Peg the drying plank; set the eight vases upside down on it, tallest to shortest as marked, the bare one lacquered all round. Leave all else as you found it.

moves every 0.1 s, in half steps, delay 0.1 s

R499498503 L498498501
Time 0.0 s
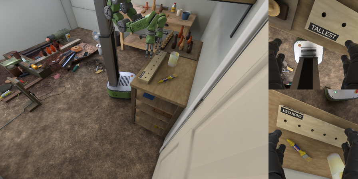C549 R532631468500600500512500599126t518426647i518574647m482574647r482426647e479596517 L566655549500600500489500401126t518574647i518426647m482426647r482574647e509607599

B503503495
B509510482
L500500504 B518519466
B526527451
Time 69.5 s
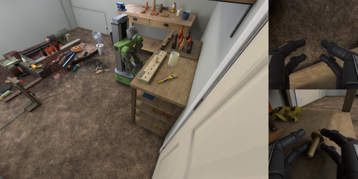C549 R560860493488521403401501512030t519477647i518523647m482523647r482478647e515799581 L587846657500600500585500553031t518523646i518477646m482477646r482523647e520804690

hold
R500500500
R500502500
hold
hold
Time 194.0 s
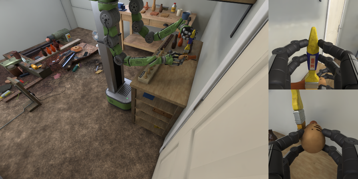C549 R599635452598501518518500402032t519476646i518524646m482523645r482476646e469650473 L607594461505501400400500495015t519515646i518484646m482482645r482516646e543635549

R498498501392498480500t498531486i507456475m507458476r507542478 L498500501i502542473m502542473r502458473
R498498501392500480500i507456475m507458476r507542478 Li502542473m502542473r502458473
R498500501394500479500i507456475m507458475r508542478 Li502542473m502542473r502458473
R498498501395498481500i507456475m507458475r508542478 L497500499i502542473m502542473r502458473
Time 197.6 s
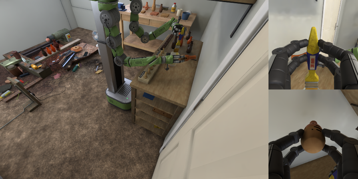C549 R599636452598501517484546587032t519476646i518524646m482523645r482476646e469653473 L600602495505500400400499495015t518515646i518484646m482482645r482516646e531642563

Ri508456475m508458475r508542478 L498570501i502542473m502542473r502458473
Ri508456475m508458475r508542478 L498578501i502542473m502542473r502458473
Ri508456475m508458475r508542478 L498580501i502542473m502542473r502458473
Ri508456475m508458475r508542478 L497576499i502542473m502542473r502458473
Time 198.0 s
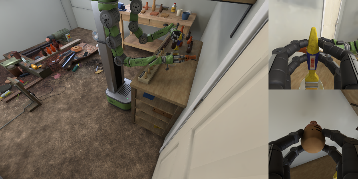C549 R599636452598501517484546587032t519476646i518524646m482523645r482476646e469653473 L600617495505500400400498495015t518515646i518484646m482482645r482516646e525645563

Ri508456475m508458475r508542478 L497568499i502542473m502542473r502458473
Ri508456475m508458475r508542478 L497550499i502542473m502542473r502458473
Ri508456475m508458475r508542478 L497526502i502542473m502542473r502458473
Ri508456475m508458475r508542478 L497494502501500502500i502542473m502542473r502458473
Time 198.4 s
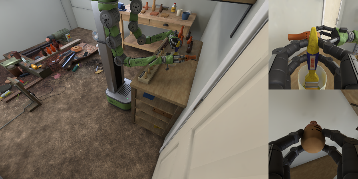C549 R599636452598501517484546587032t519476646i518524646m482523645r482476646e469653473 L600631495505500400400498495015t518515646i518484646m482482645r482516646e522647564

Ri508456475m508458475r508542478 L498466501t499470483i502542473m502542473r502458473
Ri508456475m508458475r508542478 L497442499i502542473m502542473r502458472
Ri508456475m508458475r508542478 L497428499i502542473m502542473r502458472
Ri508456475m508458475r508542478 L497418499i502542473m502542473r502458472
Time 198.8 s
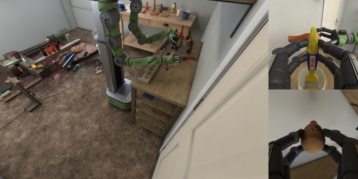C549 R599636452598501517484546587032t519476646i518524646m482523645r482476646e469653473 L600626495505500400400497495015t518515646i518484646m482482645r482516646e523646564

Ri508456475m508458475r508542478 L498416501i502542473m502542473r502458472
Ri508456475m508458475r508542478 L498418501i502542473m502542473r502458472
Ri508456475m508458475r508542478 L499424498i502542473m502542473r502458472
Ri508456475m508458475r508542478 L500438491499498498500i502542473m502542473r502458472
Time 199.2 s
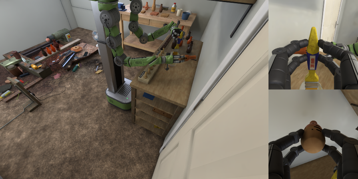C549 R599636452598501517484546587032t519476646i518524646m482523645r482476646e469653473 L600608495505501400400497495015t518515646i518484646m482482645r482516646e528643563

Ri508456475m508458475r508542478 L501454477499494498500i502542473m502542473r502458472
Ri508456475m508458475r508542478 L502466455500492500500i502542473m502542473r502458472
Ri508456475m508458475r508542478 L507474434500490500500i502542473m502542473r502458472
Ri508456475m508458475r508542478 L511480418499488498500i502542473m502542473r502458472
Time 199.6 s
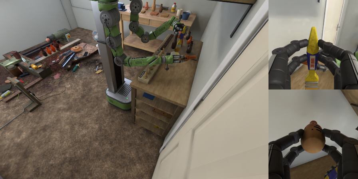C549 R599635452598501517484546587032t519476646i518524646m482523645r482476646e469653473 L601598490509501400400498491015t518515646i518484646m482482645r482516646e532640561

Ri508456475m508458475r508542478 L513486413500486500500i502542473m502542473r502458472
Ri508456475m508458475r508542478e502498499 L511492418500486500500i502542473m502542473r502458472e509502467
Ri508456475m508458475r508542478 L507494432499490498500i502542473m502542473r502458472
Ri508456475m508458475r508542478 L506496450499494498500i502542473m502542473r502458472
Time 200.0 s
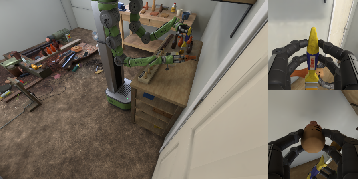C549 R599635452598501517484546587032t519476646i518524646m482523645r482476646e469653473 L605595471518501402402498482015t518515646i518484646m482482645r482516646e535639554

Ri508456475m508458475r508542478 L505498465500496500500i502542473m502542473r502458472
Ri508456475m508458475r508542478 L503500473i502542473m502542473r502458472
R498496501508500502500i508456475m508458475r508542478 L503500480i502542473m501542473r502458472
R498498501531500506500i508456475m508458475r508542478 Li502542474m501542474r502458473
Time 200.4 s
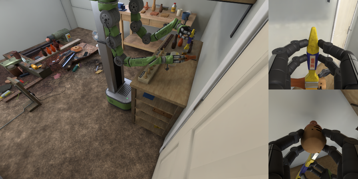C549 R599636452598501517484546587032t519476646i518524646m482523645r482476646e469653473 L606594462521501402402498479015t518515646i518484646m482482645r482516646e536638550

R498498501558500509500i508456475m508458475r508542478 Li502542474m501542474r501458473
R498498501584500515500i508456475m508458475r508542478 Li502542473m501542473r501458472
R498498501599500517500i508456475m508458475r508542478 Li502542473m501542473r501458472
R498498501605500519500i508456475m508458475r508542478 Li501542474m501542474r501458473
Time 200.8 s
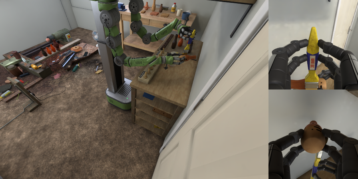C549 R599636452598501518482506598032t519476646i518524646m482523645r482476646e469653473 L607594461521501402402498479015t518515646i518484646m482482645r482516646e537638550

R498498501607500518500i508456475m508458475r508542478 Li501542474m501542474r501458473
R498496501607502518500i508456475m508458475r508542478 Li501542473m501542473r501458472
R497498502607502518500i508456475m508458475r508542478 Li501542473m501542473r501458472
R497498502607500518500i508456475m508458475r508542478 Li501542474m501542474r501458473
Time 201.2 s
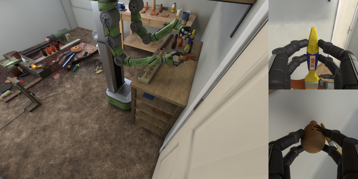C549 R599635452598501517488432572032t519476646i518524646m482523645r482476646e469652473 L607594461521501402402498479015t518515646i518484646m482482645r482516646e537638550

R498498501607500518500i508456475m508458475r508542478 Li501542474m501542474r501458473
R498498501607500518500i508456475m508458475r508542478 Li501542474m501542474r501458473
R498498501607500518500i508456475m508458475r508542478 Li501542473m501542473r501458472
R498498501607500518500i508456475m508458475r508542478e502502499 L498498501i501542473m501542473r501458472
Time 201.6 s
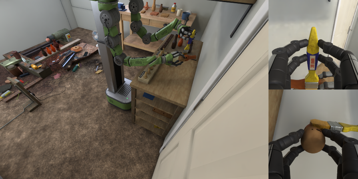C549 R599636452598501517501400500032t519476646i518524646m482523645r482476646e469651473 L607594461521501402402498479015t518515646i518484646m482482645r482516646e537638550

R498498501607500518500i508456475m508458475r508542478 Li501542474m501542474r501458473
R498496501607500518500i508456475m508458475r508542478 Li501542474m501542474r501458473
R498498501607500518500i508456475m508458475r508542478 Li501542474m501542474r501458473
R497498502605500519500i508456475m508458475r508542478 Li501542474m501542474r501458473
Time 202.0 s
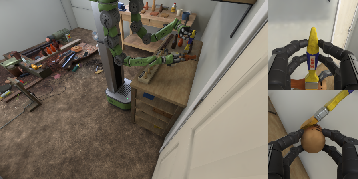C549 R599635452598500518513432428032t519476646i518524646m482523645r482476646e469651473 L607594461521501402402498479015t518515646i518484646m482482645r482516646e537638550

R497496502607500518500i508456475m508458475r508542478 Li501542474m501542474r501458473
R498498501607502518500t498531485i508456475m508458475r508542478 Li501542474m501542474r501458473
R498498501607502518500i508456475m508458475r509542478e502500499 Li501542474m501542474r501458473e500498500
R498498501607500518500i508456475m508458475r509542478 Li501542474m501542474r501458473
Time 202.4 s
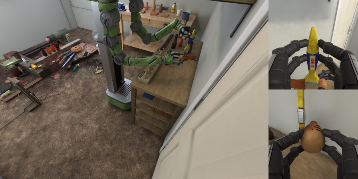C549 R599635452599500517517507402032t519476646i518524646m482523645r482476646e469650473 L607594461521501402402498479015t518515646i518484646m482482645r482516646e537638550

R498498501607500518500i508456475m508458475r509542478 L497498499i501542474m501542474r501458473
R498498501607500518500i508456475m508458475r509542478 Li501542474m501542474r501458473
R497498502605500519500i508456475m508458475r509542478 Li501542474m501542474r501458473
R497498502605500519500i508456475m508458475r509542478 Li501542474m501542474r501458473
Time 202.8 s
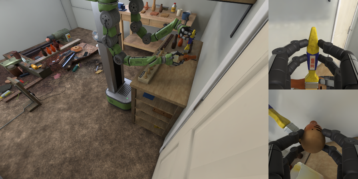C549 R599635452598500517511578438032t519476646i518524646m482523645r482476646e468649473 L607594461521501402402498479015t518515646i518484646m482482645r482516646e537638550

R498498501607500518500i508456475m508458475r509542478 Li501542474m501542474r501458473
R498498501607500518500i508456475m508458475r509542478e502496499 Li501542474m501542474r501458473e500498500
R498498501599502517500i508456475m508458475r509542478 Li501542474m501542474r501458473
R498498501580502515500i508456475m508458475r509542478 Li501542474m501542474r501458473
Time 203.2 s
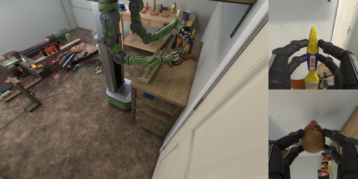C549 R599635452598500518497599514032t519476646i518524646m482523645r482476646e468647473 L607594461521501402402498479015t518515646i518484646m482482645r482516646e537638550

R498498501556500510500i508456475m508458475r509542478 L496498505i501542474m501542474r501458473
R498496501527500503500i508456475m508458475r509542478 L493498520i501542474m501542474r501458473
Ri508456475m508458475r509542478 L490500535i501542474m501542474r501458473
R497498502500500500500i508456475m508458475r509542478 L487504551498504501500i501542474m501542474r501458472
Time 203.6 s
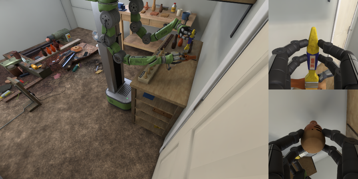C549 R599635452599501517490583554032t519476646i518524646m482523645r482476646e468646474 L606594463521501402402498479015t518515646i518484646m482482645r482516646e536638551

Ri508456475m508458475r509542478 L487508567498510501500i501542474m501542474r501458472
Ri508456475m508458475r509542478 L485516584500512500500i501542474m501542474r501458473
Ri508456475m508458475r509542478 L483520592499514498500i501542474m501542474r501458473
Ri508456475m508458475r509542478 L484520589499516498500i501542474m501542474r501458473
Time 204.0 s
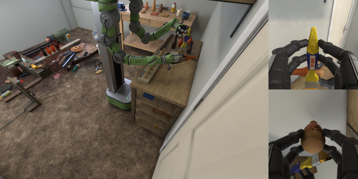C549 R599635452599501517490583554032t519476646i518524646m482523645r482476646e468646474 L604597477516500401401497484015t518515646i518484646m482482645r482516646e533640557

Ri508456475m508458475r509542478 L486516577500514500500i501542474m501542474r501458473
Ri508456475m508458475r509542478 L489512554500510500500i501542474m501542474r501458473
Ri508456475m508458475r509542478 L492508534500506500500i501542474m501542474r501458472
Ri508456475m508458475r509542478
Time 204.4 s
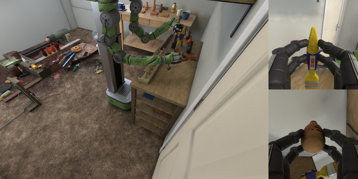C549 R599635452599501517490583554032t519476646i518524646m482523645r482476646e468646474 L601600493507500400400498493015t518515646i518484646m482482645r482516646e531641562

Ri508456475m508458475r509542478 L497498504
Ri508456475m508458475r509542478
Ri508456475m508458475r509542478
Ri508456475m508458475r509542478 L497504499502502499500
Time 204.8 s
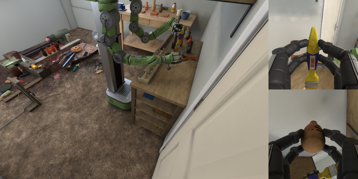C549 R599636452599501517490583554032t519476646i518524646m482523645r482476646e468646474 L600601495506500400400498494015t518515646i518484646m482482645r482516646e531641563

Ri508456475m508458475r509542478 L497516499
Ri508456475m508458475r509542478 L499534498500502500500
Ri508456475m508458475r509542478 L498558501
Ri508456475m508458475r509542478 L498574501
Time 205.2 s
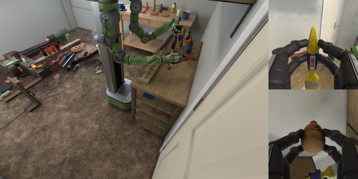C549 R599635452599501517490583554032t519476646i518524646m482523645r482476646e468646474 L600605495504500400400498496015t518515646i518484646m482482645r482516646e531642563

Ri508456475m508458475r509542478 L498582501
Ri508456475m508458475r509542478 L497582499
Ri508456475m508458475r509542478 L497576499
Ri508456475m508458475r509542478 L498564501
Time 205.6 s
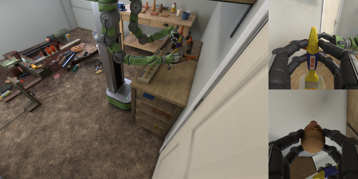C549 R599635452599501517490583554032t519476646i518524646m482523645r482476646e468646474 L600622495504500400400498496015t518515646i518484646m482482645r482516646e525646563

Ri508456475m508458475r509542478 L498542501
Ri508456475m508458475r509542478
Ri508456475m508458475r509542478 L497484499
Ri508456475m508458475r509542478 L497456499
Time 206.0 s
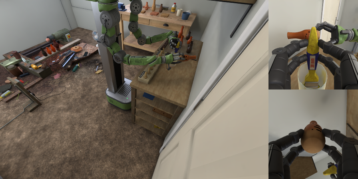C549 R599636452599501517490583554032t519476646i518524646m482523645r482476646e468646474 L601632495504500400400498496015t518515646i518484646m482482645r482516646e523648564

Ri508456475m508458475r509542478 L497432502
Ri508456475m508458475r509542478 L497420502
Ri508456475m508458475r509542478 L498414501
Ri508456475m508458475r509542478 L497412499
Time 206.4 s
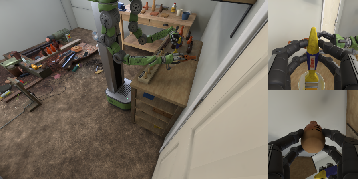C549 R599635452599501517490583554032t519476646i518524646m482523645r482476646e468646474 L600620495504501400400498496015t518515646i518484646m482482645r482516646e525645563

Ri508456475m508458475r509542478 L497414499
Ri508456475m508458475r509542478 L497428499
Ri508456475m508458475r509542478 L498446501
Ri508456475m508458475r509542478 L498464501
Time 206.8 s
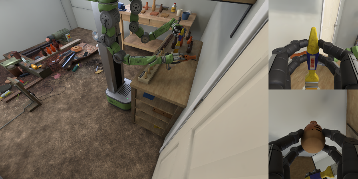C549 R599636452599501517490583554032t519476646i518524646m482523645r482476646e468646474 L600602495504501400400498496015t518515646i518484646m482482645r482516646e532641563

Ri508456475m508458475r509542478 L497482502
Ri508456475m508458475r509542478
Ri508456475m508458475r509542478 L497498499
Ri508456475m508458475r509542478
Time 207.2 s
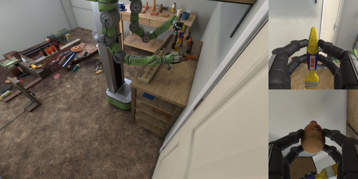C549 R599635452599501517490583554032t519476646i518524646m482523645r482476646e468646474 L600598495504501400400498496015t518515646i518484646m482482645r482516646e534640563

Ri508456475m508458475r509542478
Ri508456475m508458475r509542478 B493502500
Ri508456475m508458475r509542478 B481506500
Ri508456475m508458475r509542478 B466510500
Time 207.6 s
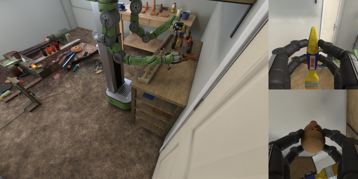C549 R599636452599501517490583554032t519476646i518524646m482523645r482476646e467646474 L600598495504501400400498496015t518515646i518484646m482482645r482516646e533640563

Ri508456475m508458475r509542478 B455513500
Ri508456475m508458475r509542478 B447516500
Ri508456475m508458475r509542478 B445517500
Ri508456475m508458475r509542478 B447516499
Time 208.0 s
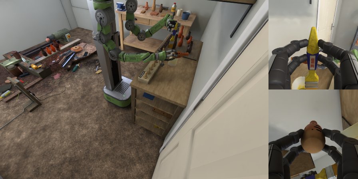C549 R585635467599500517490583554032t519476646i518524646m482523645r482476646e453646488 L586597509504500400400498496015t518515646i518484646m482482645r482516646e519640577

Ri508456475m508458475r509542478 B453514499
Ri508456475m508458475r509542478 B463511500
Ri508456475m508458475r509542478 B477507500
Ri508456475m508458475r509542478 B491503500
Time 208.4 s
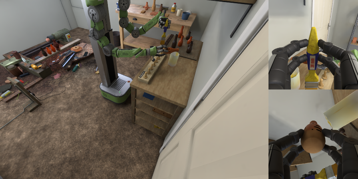C549 R570635483599501517490584554032t519476646i518524646m482523645r482476646e439646503 L571597526504500400400498496015t518515646i518484646m482482645r482516646e505640593

Ri508456475m508458475r509542478
Ri508456475m508458475r509542478
Ri508456475m508458475r509542478
Ri508456475m508458475r509542478
